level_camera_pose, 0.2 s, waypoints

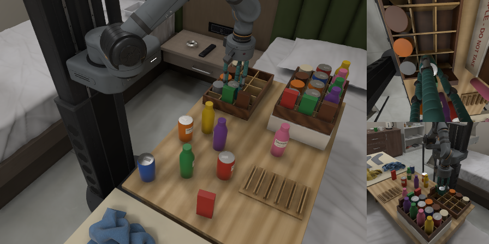R 199 671 922, -1 100 0, 99 1 12, 51. Base. Camera 1562, 0 69 73, 100 0 0
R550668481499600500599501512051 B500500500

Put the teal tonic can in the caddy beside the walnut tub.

R550668481499600500599501512061
